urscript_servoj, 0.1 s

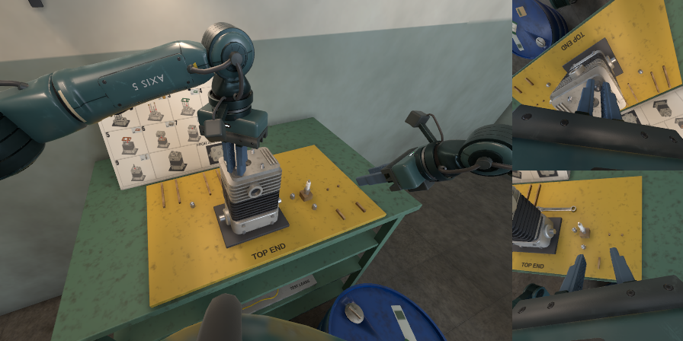R joints 75 89 -81 124 -99 44 7, 450 -315 169, 58 33 -74, 50 -87 0, 40. L joints 95 11 -81 86 -86 101 -135, 449 -12 229, 0 0 -100, 50 86 0, 12. Torso joints 377. Base. Head -7 41. Camera 113 -10 513, 75 -9 -66, -12 -99 0
servoj([1.3175, 1.5599, -1.4184, 2.1671, -1.7194, 0.7613, 0.1276]) # right
rq_move(163) # right
servoj([1.6537, 0.1897, -1.4065, 1.4965, -1.5014, 1.7560, -2.3497]) # left
rq_move(227) # left
set_torso([0.377])
set_base([0.000, 0.000, 0.0000])
set_head([-0.1235, 0.7198])

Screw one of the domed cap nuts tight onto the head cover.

servoj([1.6540, 0.1895, -1.4068, 1.4964, -1.5012, 1.7559, -2.3391]) # left
rq_move(239) # left
set_base([0.000, 0.000, 0.0001])
